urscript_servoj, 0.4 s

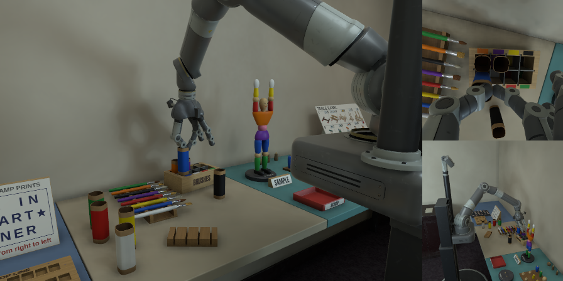R joints -51 50 -48 91 25 57 50, 675 180 169, 17 -5 -98, 28 -96 10, 0, tips 0 -11 175, 30 100 175, 0 8 177, -30 99 175. Torso joints 746. Base. Camera -312 593 403, 87 -45 -20, -46 -89 0
servoj([-0.8983, 0.8684, -0.8430, 1.5915, 0.4392, 0.9902, 0.8690])
rq_move(255)
set_thumb([0.000, -0.011, 0.175])
set_index([0.030, 0.100, 0.175])
set_middle([0.000, 0.008, 0.177])
set_ring([-0.030, 0.099, 0.175])
set_torso([0.746])
set_base([0.000, 0.000, 0.0000])

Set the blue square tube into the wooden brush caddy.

servoj([-0.8938, 0.8783, -0.8329, 1.5972, 0.4565, 0.9689, 0.8690])
set_thumb([0.000, 0.000, 0.170])
set_index([0.030, 0.099, 0.175])
set_middle([0.000, -0.010, 0.168])
set_base([0.000, 0.000, 0.0003])
